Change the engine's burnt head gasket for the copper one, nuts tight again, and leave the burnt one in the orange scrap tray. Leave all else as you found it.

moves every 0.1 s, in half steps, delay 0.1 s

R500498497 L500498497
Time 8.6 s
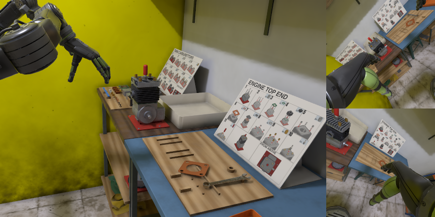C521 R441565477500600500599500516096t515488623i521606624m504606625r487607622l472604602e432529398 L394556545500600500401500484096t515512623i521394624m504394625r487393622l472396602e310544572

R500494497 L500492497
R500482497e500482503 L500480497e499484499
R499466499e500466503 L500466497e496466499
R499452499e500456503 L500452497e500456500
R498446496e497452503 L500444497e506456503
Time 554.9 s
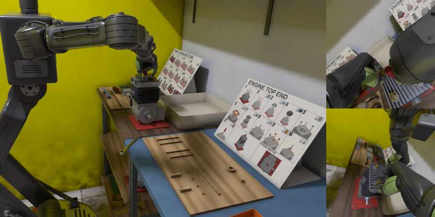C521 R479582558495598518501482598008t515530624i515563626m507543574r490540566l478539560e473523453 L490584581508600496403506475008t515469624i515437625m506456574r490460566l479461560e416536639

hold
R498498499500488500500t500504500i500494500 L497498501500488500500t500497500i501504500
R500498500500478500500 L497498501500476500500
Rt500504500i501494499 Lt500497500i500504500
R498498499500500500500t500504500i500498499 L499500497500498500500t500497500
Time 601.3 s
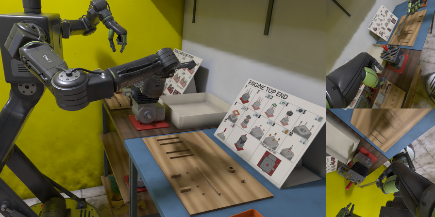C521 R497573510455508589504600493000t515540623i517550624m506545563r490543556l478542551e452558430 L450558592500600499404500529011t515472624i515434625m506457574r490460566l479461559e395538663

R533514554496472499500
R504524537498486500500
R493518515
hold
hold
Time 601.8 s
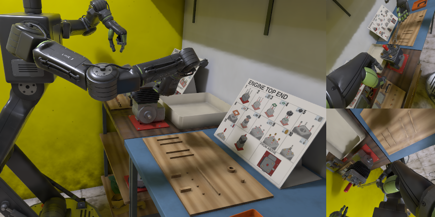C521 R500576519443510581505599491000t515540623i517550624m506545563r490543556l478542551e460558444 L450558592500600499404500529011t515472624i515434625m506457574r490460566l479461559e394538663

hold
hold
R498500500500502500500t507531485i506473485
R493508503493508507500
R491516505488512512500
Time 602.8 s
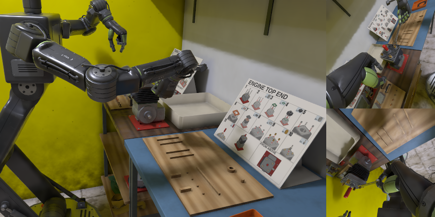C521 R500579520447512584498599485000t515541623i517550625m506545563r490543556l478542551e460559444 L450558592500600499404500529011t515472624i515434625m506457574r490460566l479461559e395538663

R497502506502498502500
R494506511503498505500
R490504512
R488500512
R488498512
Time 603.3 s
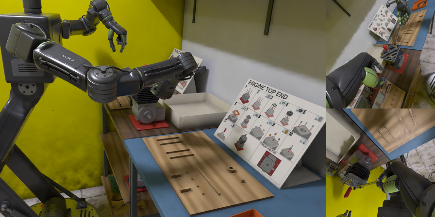C521 R498580523446510584497599486000t515541623i517550625m506545563r490543556l478542551e460560445 L450558592500600499404500529011t515472624i515434625m506457574r490460566l479461559e395538663

R488500512
hold
R496498501
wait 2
R490498498500504500500
R483498495500510500500t507531483
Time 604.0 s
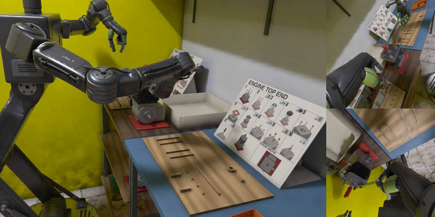C521 R497581524446510584496599486000t515541623i517550625m506545563r490543556l478542551e459561444 L450558592500600499404500529011t515472624i515434625m506457574r490460566l479461559e395538663

R475498492500514500500
R469496489500518500500
R467496490502522498500
R467498492502520500500
R473498493500516500500
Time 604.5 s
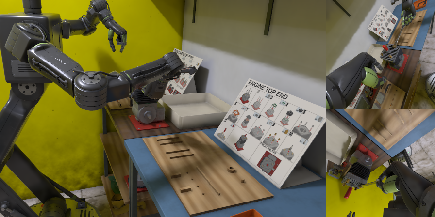C521 R491581522461510592495599487000t515541623i517550625m506545563r490543556l478542551e451562431 L450558592500600499404500529011t515472624i515434625m506457574r490460566l479461559e395538663

R480496497500512500500
hold
R496498501
hold
hold
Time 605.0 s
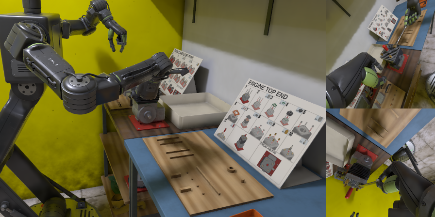C521 R488581521468510594493599487000t515541623i517550625m506545563r490543556l478542551e448562428 L450558592500600499404500529011t515472624i515434625m506457574r490460566l479461559e395538663

R480498499500512500500
R466498496500522500500
R472498497
R488496500502504500500
hold
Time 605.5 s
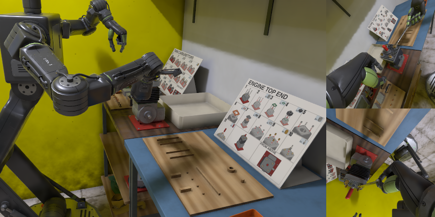C521 R484581520477510597492599488000t515541623i517550625m506545563r490543556l478542551e443562423 L450558592500600499404500529011t515472624i515434625m506457574r490460566l479461559e395538663

R500498502500500500500
hold
R494498501500502500500
R480498501500512500500
R468496498500520500500
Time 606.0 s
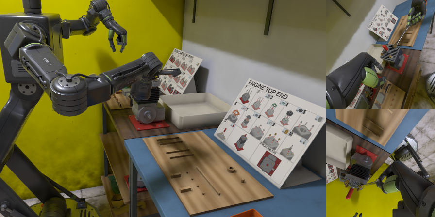C521 R483581520480510597491599488000t515541623i517550625m506545563r490543556l478542551e441561421 L450558592500600499404500529011t515472624i515434625m506457574r490460566l479461559e395538663

R474496499500514498500
hold
hold
hold
R479498502500510500500
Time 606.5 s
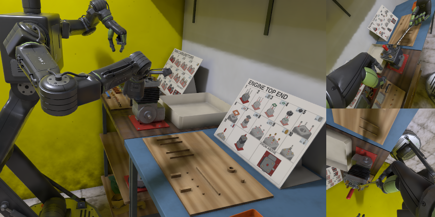C521 R480581520488510599491599489000t515541623i517550625m506545563r490543556l478542551e438560418 L450558592500600499404500529011t515472624i515434625m506457574r490460566l479461559e395538663

R463498502500520500500
R471496503502516500500
hold
R498498502
hold
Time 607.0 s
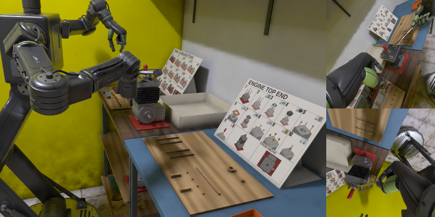C521 R475580520498510599490599490000t515541623i517550625m506545563r490543556l478542551e434558414 L450558592500600499404500529011t515472624i515434625m506457574r490460566l479461559e395538663

R498498502500500500500
R491498503500504500500e497492495
R487496502500506500500e493486491
R489496502e495492493
Re498500498
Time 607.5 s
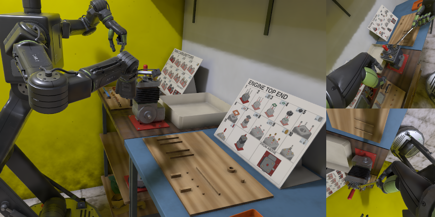C521 R474581520501510599489599490000t515541623i517550625m506545563r490543556l478542551e433556413 L450558592500600499404500529011t515472624i515434625m506457574r490460566l479461559e395538663

hold
Rt508531483
R496498501
R483498505
R470498507502498502500
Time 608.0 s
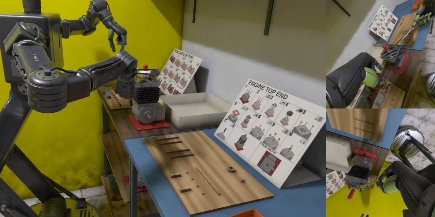C521 R474581521501510599489599490000t515541623i517550625m506545563r490543556l478542551e432556413 L450558592500600499404500529011t515472624i515434625m506457574r490460566l479461559e395538663

R477498506
hold
hold
hold
R483498505
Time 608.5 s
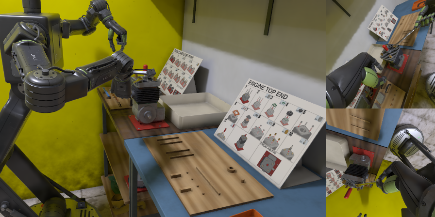C521 R470581521501510600488599490000t515541623i517550625m506545563r490543556l478542551e432556412 L450558592500600499404500529011t515472624i515434625m506457574r490460566l479461559e395538663

R470498509502496502500
R476498508
R489498504500498500500
R495498503
hold
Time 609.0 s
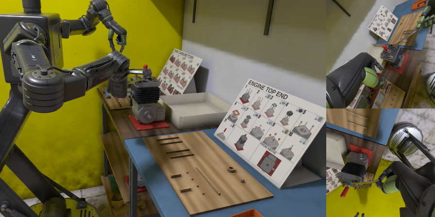C521 R466581522500510600487599490000t516540623i517550625m506545563r490543556l478542551e431556412 L450558592500600499404500529011t515472624i515434625m506457574r490460566l479461559e395538663

R497496504
R484496509
R473498514502498502500
R480498511i506474486
R491498507
hold
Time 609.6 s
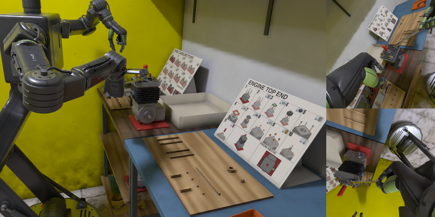C521 R463581524499509600487599491000t516540623i517550625m506545563r490543556l478542551e431556412 L450558592500600499404500529011t515472624i515434625m506457574r490460566l479461559e395538663

hold
R486498512502498500500
R475498518502496502500
R479496515
hold
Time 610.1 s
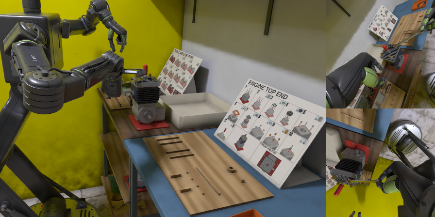C521 R459581525498509600486599491000t516540623i517550625m506545563r490543556l478542551e431557412 L450558591500600499404500529011t515472624i515434625m506457574r490460566l479461559e395538663

hold
hold
R488498512502498500500
R476498520
R481496517502498500500
hold
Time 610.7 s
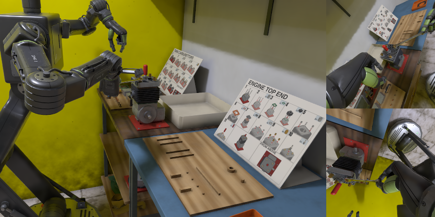C521 R456581527497508600485599491000t516540623i517550625m506545563r490543556l478542551e432558413 L450558591500600499404500529011t515472624i515434625m506457574r490460566l479461559e395538663

hold
hold
R497498493500498500500
R495496485500496500500
R497494473500494500500
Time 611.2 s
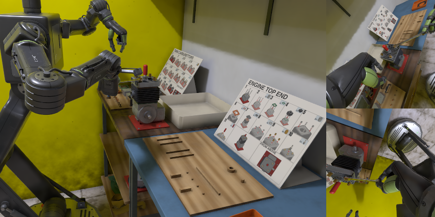C521 R456580527496508600485599491000t516540623i517550625m506545563r490543556l478542551e431557412 L450558592500600499404500529011t515472624i515434625m506457574r490460566l479461559e395538663

R506492465500490500500
R534492459500480500500
R560490458500468500500
R587490464500458498500
R601494477500450498500
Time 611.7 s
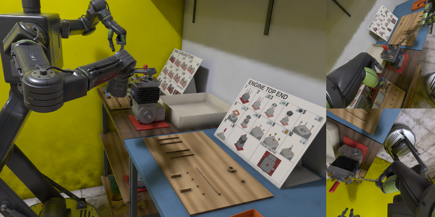C521 R468579517473509596489599488000t518540623i517550625m506545563r490543556l478542551e435558415 L450558592500600499404500529011t515472624i515434625m506457574r490460566l479461559e395538663

R601496493500446500500
R592498508500446500500
R580498518500450498500
R567498522500456498500e581470616
R559498520500460500500e569452616
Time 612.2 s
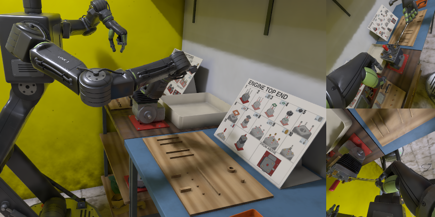C521 R491579518431508572496599485000t519540623i517550625m506545563r490543556l478542551e460558445 L450558592500600499404500529011t515472624i515434625m506457574r490460566l479461559e395538663

R550498519500464500500e554446613
R540498515500470500500t503532483e542436609
R525496506498484498500e526448572
Re508474524
hold
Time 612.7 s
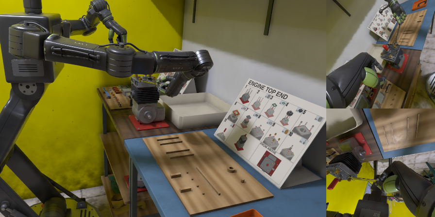C521 R500578521418508556499599484000t519540623i517550625m506545563r490543556l478542551e470546465 L450558592500600499404500529011t515472624i515434625m506457574r490460566l479461559e395538663

hold
hold
hold
R498502498509500493500
R497504495518500487500
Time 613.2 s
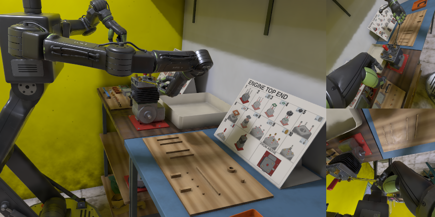C521 R500579520418509556501599486000t519540623i517550625m506545563r490543556l478542551e469546464 L450558592500600499404500529011t515472624i515434625m506457574r490460566l479461559e395538663

R495506491521500483500t502532483
R495504491521500483500
hold
R496498499505500497500
R498498502
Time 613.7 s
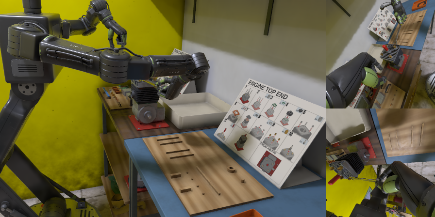C521 R500580519419510557512599500000t518540623i517550625m506545563r490543556l478542551e467548456 L450558592500600499404500529011t515472624i515434625m506457574r490460566l479461559e394538663

hold
hold
hold
Rt501532482i506473485
hold
R496498497
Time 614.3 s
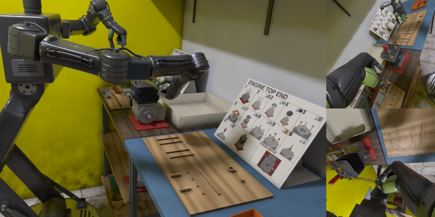C521 R500580519419510557512599500000t518540623i517550625m506545563r490543556l478542551e467549456 L450558592500600499404500529011t515472624i515434625m506457574r490460566l479461559e395538663

hold
hold
Rt500526488i504480490r500500499l500500499
Rt498518493i502488495m500501499r500501499l500501499
Rt498516494i502490496
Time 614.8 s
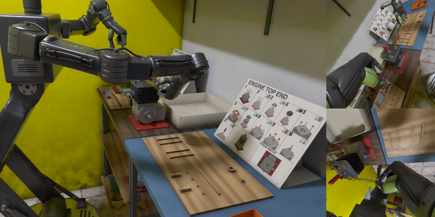C521 R500580519419510557512599500000t518540623i517551625m506545563r490543556l478542551e467549456 L450558592500600499404500529011t515472624i515434625m506457574r490460566l479461559e395538663

R495498505497500504500
R490498512493498505500
R487498514
R487500514
R485500518t499520491i502486494m500499501r500499500l500499500
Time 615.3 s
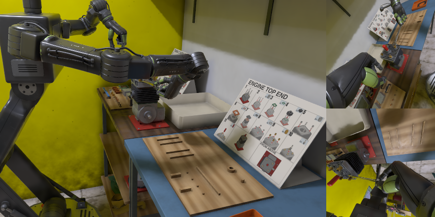C521 R499580520418510557510599497000t516540624i517551625m506546562r490544555l478543550e467549457 L450558592500600499404500529011t515472624i515434625m506457574r490460566l479461559e395538663

R483498517t499519492i502487495
R488498508t500517493i502489496
Rt500518492i502487495
Rt500517493i502488496
Rt501520491i503485494
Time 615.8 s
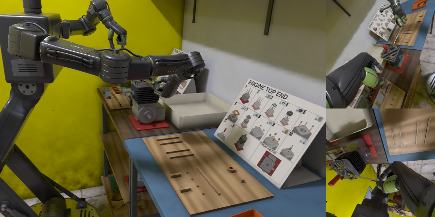C521 R496581524418510557510599497000t516540624i517551625m506545563r490543555l477542550e467549456 L450558592500600499404500529011t515472624i515434625m506457574r490460566l479461559e394538663

Rt502525488i504480491
R494498497500506500500t502528486i503477488
R491498494500514500500t502531484i502476487
R485498491500524498500t503534482i505473485
R482496489502532498500e472500430
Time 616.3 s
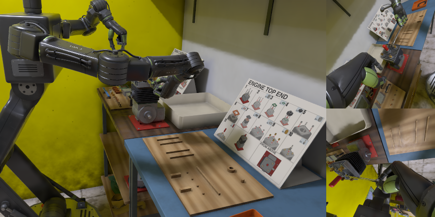C521 R495581524423510562510599496000t515540624i517550625m506545563r490543555l477542550e465550449 L450558592500600499404500529011t515472624i515434625m506457574r490460566l479461559e394538663

R480496488502534498500t503533482e466500429
R480498488500534498500
R481498491500534498500
R481498493502534498500
R481498495502534498500
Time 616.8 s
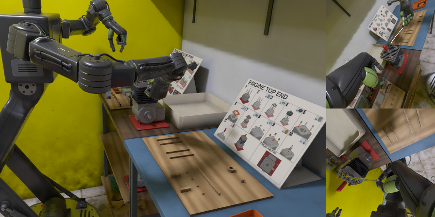C521 R491581522447511584510599494000t515540624i517550625m506545563r490543555l478542550e454550431 L450558592500600499404500529011t515472624i515434625m506457574r490460566l479461559e394538663

R481496495500532498500
R483498495500526498500
R489498496500518498500
R494498499500510500500
R496498499
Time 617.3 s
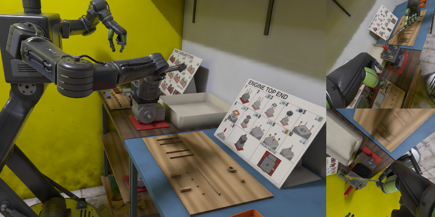C521 R488581521469511594509599492000t515540624i517550625m506545563r490543555l478542550e447550422 L450558592500600499404500529011t515472624i515434625m506457574r490460566l479461559e395538663

hold
hold
R482498497502510500500
R467498494502520498500
R473496493500516498500
